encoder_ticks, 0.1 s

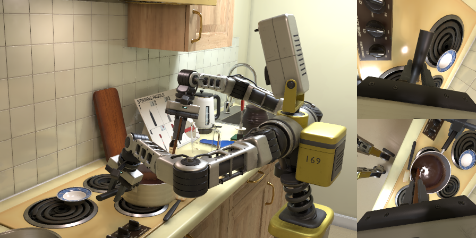R joints 107 -4 -82 75 -75 87 -54, 397 143 242, 2 24 -97, 70 69 18, 9. L joints 67 80 -68 109 -108 71 122, 465 402 93, 41 4 -91, 91 2 41, 23. Torso joints 465. Base. Camera -375 1341 673, 52 -81 -25, -83 -55 4
3262,2003,1117,2901,1200,3038,1434,9,2810,2961,1279,3291,821,2853,3436,23,465,0,0,2048

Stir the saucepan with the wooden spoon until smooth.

3251,1948,1121,2834,1187,3006,1415,0,2810,2960,1279,3291,820,2852,3441,17,465,0,0,2048
